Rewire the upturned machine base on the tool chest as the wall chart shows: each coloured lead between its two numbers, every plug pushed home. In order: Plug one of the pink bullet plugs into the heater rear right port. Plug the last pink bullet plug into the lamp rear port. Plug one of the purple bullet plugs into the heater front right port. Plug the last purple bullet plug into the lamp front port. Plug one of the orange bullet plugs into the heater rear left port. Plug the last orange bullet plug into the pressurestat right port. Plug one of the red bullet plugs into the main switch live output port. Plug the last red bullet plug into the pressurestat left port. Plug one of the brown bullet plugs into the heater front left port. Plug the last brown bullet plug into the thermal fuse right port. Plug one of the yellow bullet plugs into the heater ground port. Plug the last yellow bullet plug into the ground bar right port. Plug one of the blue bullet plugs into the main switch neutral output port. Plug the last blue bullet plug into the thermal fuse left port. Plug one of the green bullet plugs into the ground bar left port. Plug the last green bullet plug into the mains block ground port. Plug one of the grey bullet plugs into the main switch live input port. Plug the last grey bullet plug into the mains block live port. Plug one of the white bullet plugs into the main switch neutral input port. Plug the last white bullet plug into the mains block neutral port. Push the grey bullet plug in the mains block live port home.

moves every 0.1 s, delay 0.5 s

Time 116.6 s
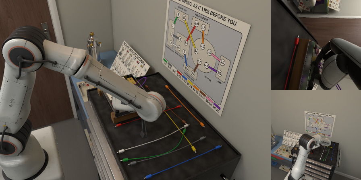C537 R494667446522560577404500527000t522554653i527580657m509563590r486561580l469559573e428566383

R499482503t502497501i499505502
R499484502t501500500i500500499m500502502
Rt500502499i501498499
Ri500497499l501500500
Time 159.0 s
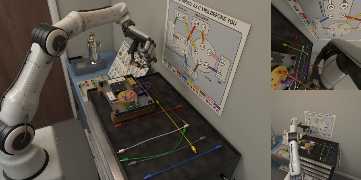C537 R506634468490565425599500486000t525552654i526579656m509564590r486561580l469559572e424581430

R499509498
hold
Rt500503499i500497499r499500500
Rt500502499i500498499m500499503r500499502l501499502
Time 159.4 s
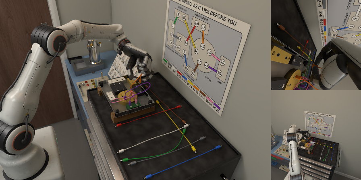C537 R506655470499559420600500498000t525552654i526579656m509564590r486561580l469559572e423583433

Rm500499504r500499504l501498504
Rm500499505r500499504
R500499499r500499503l501499503
hold
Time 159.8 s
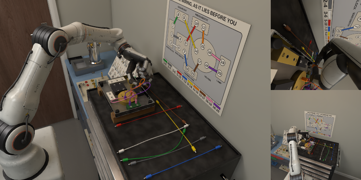C537 R506659470499560420600500499000t525552654i526579656m509564590r486561580l469559572e423584434

R500499498
hold
hold
hold
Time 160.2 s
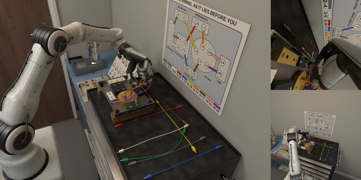C537 R506659470499560420600500499000t524552654i526579657m509563594r486559584l469558576e423584433

R499506499t500503499i500497498m500500501r500500501
R499512499t501504499i501495498m500500499r500501499l500501499
R499511499m500501497r500501497l500501497
R499506498t501505498m500500496
R499503498m500501496r499501496l500501497
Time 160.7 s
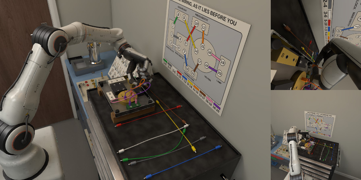C537 R506659470499560420600500499000t524552654i526579657m509562595r486559585l470557577e423584433

Rm500501497
R499501500
R498501502
R498501502i501495497m500500499r500501499l501500499
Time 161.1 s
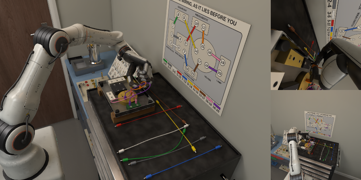C537 R506663470499560420600501499000t524552655i526579656m509563594r486560584l469558576e424585434

R498500502t501506498i501494497
R498501501t501507497i501493496
R499501499t501508497i501492496
R499501498t501509496i502491495
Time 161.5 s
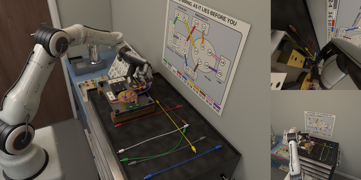C537 R506664470499561420600500499000t524552654i526579657m509564590r485560580l469559573e424585435

Rt501510496i502490495
hold
hold
R499503498t502514493i503486492m500500501
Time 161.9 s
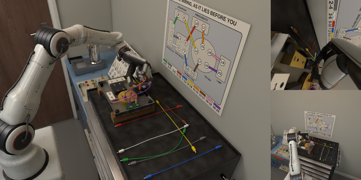C537 R505665472499560420600500499000t524553654i526579656m509564589r486561580l469559572e424586436

R498505497t503516492i503484491
R497506497t503517491i503483490
R497506498t503517492m500500499
R498507497
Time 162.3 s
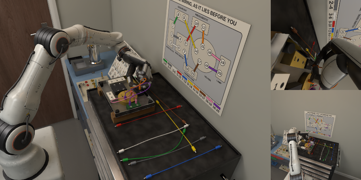C537 R505665472499561420600500499000t524553654i526579656m509564589r486561580l469559572e424586436

R498507497
hold
R497506497
R497505498499500501500
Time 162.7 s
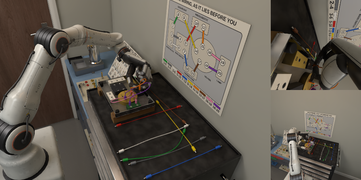C537 R505666472499561421600500499000t524554654i528579656m509564590r486561580l469559572e424586436

R497503498
hold
hold
Rt502508496i499490495
Rt499500500i500499500
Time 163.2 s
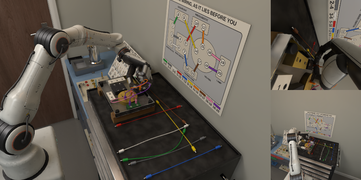C537 R505666472499561421600499499000t522555654i530579656m509564589r486561580l469559572e424586436

Rt500499500i500501500
Rt501498500i501502500
Rt501498500i501502500
Rt501497500i501503501
hold
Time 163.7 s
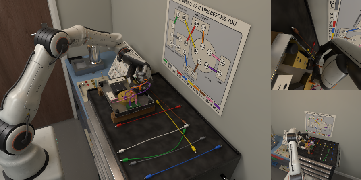C537 R505666472499561421600499499000t522555654i530579656m509564589r486561580l469559572e424586436

Rt500499500i500503501
Ri500504501
hold
R500497496i501504502r501500500l499500500
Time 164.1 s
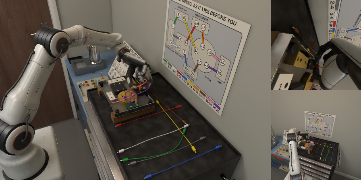C537 R505666472499561421600500499000t522552654i531581656m509564589r486561580l469559572e424586436

R501488493
R501484493t502505501i495497501m499498517r501496514l501496512
Rr500496514
Ri496495499r499498511l502498510
Rt501504500i500494500
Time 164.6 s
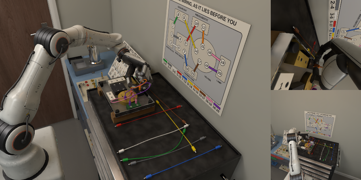C537 R505666472499561421600500499001t522551654i530582655m509564589r486561580l469559572e424586436

Rt501501498i500497498
R499499498t501506496i501493496m500500496r500500496l500501497
Rt502512494i502487493l501500496
Rm500500495r500500496l501501496
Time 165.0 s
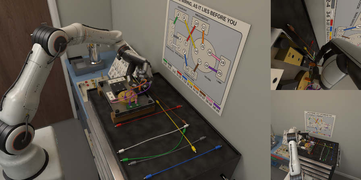C537 R505662470499561420600500499000t523553654i528583657m509561598r487558587l469556579e423584434

R500500499t502512494m500500495r500500496l501501496
R500503499r500500496
R500505497t502514493i503487493m500500496r500501496l500501497
R500507496t503516492i503485492m500500496r500501496l500501497
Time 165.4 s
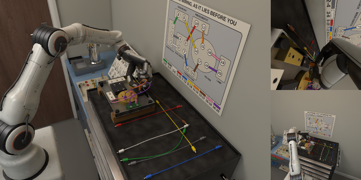C537 R505662470499560420600500499000t524555654i526580656m509562604r486557593l470556584e423584434

R500507496t503518490i503483490m500500496r500501496l500501497
R499507498t504520489i503482489m500500496r499501496l500501497
R498507498m500501496r499501497l500501497
R497508499i501481489r499502498
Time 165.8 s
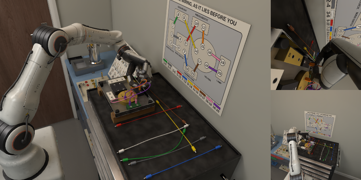C537 R505662470499560420600500499000t524556654i526578656m509562598r486557588l470557579e423584434

Rm500502498r500502498
R498507497
R499506497
R499503497
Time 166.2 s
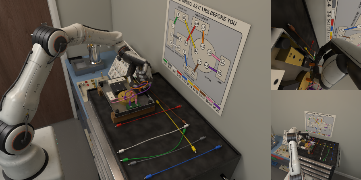C537 R505663469499561421600500499000t523556654i529578656m509562593r486558582l469558575e423584434

R499502498
hold
hold
Rt504517490i503484491m500500501r500501500l500500501
Rt503508495i501493496m500501504r500498503l501498503
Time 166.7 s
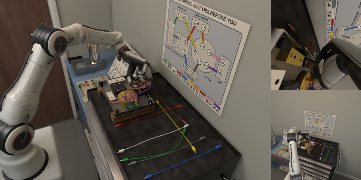C537 R505664470499561421600500499000t522556654i527578656m509564589r486560580l469559572e423584434

Rt502496499i499503500m500496510r500497509l501497508
Rt502492500i499507501m500498508r500497512l501498506
Rt502492501i499507502m500499511l500499504
Rt502493501i499506501m500501507r500500506l500500502
Rt500498501i499502501m500499505l500500502
Ri500499499m500500502l501500502
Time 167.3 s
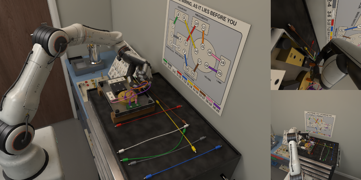C537 R505663470499561421600500499000t522556654i526578655m509564592r486559582l469558574e423584434

R499496499t499499500i500501500l501500502
R500492501l500500502
R500486505501500500500l500500502
R500482510503500500500t500499500
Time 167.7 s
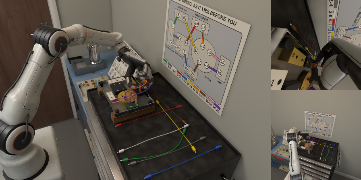C537 R505664470499560420600500499005t525548654i525586657m509562603r486557593l469556580e423584434

R499478514505500500500l501499501
R500474519507500500500
R500471520510500499500
R500467518513500499500
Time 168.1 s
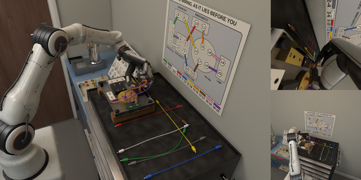C537 R505663470499560420600500499007t524546655i525588657m509561605r486557594l470556583e423584434

R502463510511500500500
R506458500
R512454491
R518450486
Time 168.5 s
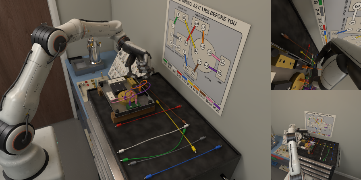C537 R505653478499567426600500499008t524546655i525588657m509561605r486557594l470555584e422584434

R527453479
R536466473
R541490469
R543513468
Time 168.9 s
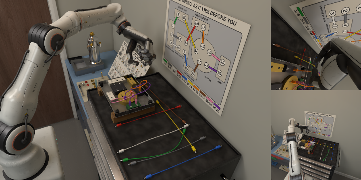C537 R507636482499575434600500499008t524545655i525588657m509561605r486557594l470555584e421581431

R541532470501500499500
R536543473503500499500
R527542478513500498500
R517533483527502497500
